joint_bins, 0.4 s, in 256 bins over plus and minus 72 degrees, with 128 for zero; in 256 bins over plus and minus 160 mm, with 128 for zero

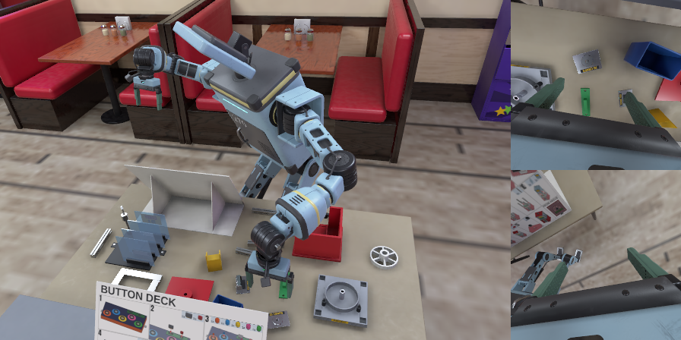R joints 104 80 -48 127 103 -106 23, 376 -373 345, 16 7 -98, 42 -91 0, 110. L joints 113 75 -99 76 92 -78 33, 478 593 129, 0 0 -100, 54 -84 0, 110. Torso joints 416. Base. Camera 910 1159 1074, -47 -66 -58, -79 61 -5

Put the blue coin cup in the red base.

128 128 128 128 128 128 128 255 128 128 128 128 128 128 128 255 128 153 94 120
